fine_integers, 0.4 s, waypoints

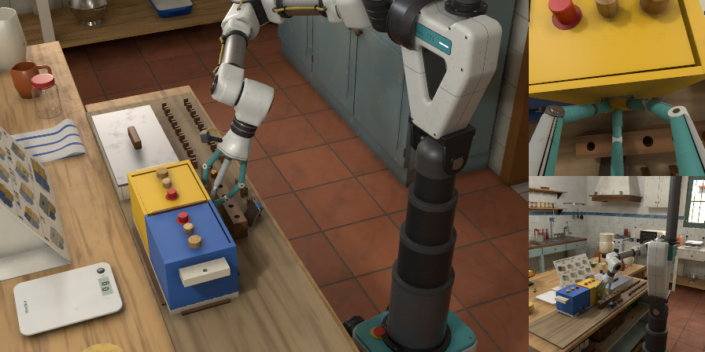R 488 -246 80, 42 -4 -91, -64 -72 -27, 12, tips 0 -15 199, 18 11 201, -1 1 196. Base. Camera 1084 1137 1212, -39 -72 -57, -87 48 -2
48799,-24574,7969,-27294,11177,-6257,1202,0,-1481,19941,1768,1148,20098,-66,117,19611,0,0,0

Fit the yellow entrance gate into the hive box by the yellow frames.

48789,-24546,7249,-27395,11175,-5870,0,0,-493,19627,727,-161,19673,-26,55,19590,7,1,1
